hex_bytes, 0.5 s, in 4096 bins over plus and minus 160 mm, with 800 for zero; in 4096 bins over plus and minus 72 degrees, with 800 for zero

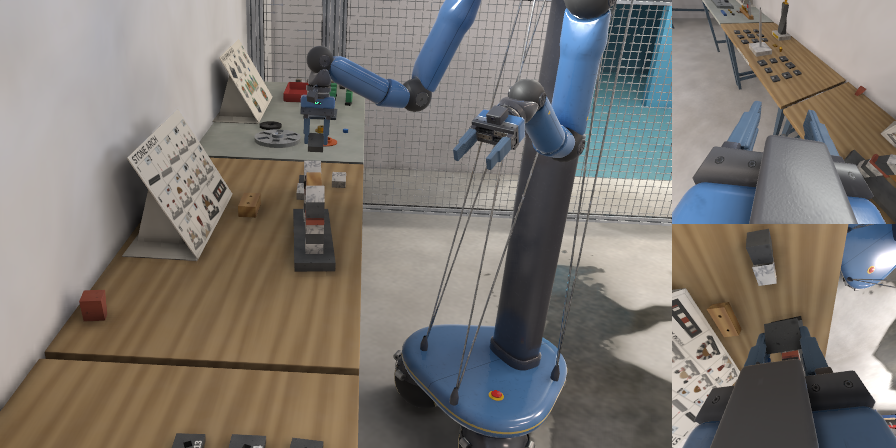R -39 592 1800, -3 99 -14, 100 3 1, 44. L 289 430 1231, -59 37 -71, -77 0 64, 62. Base. Camera 796, 1 43 90, 100 -3 0

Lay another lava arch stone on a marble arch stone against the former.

2557B96F58858C47B49F7800800800800800800564800800800
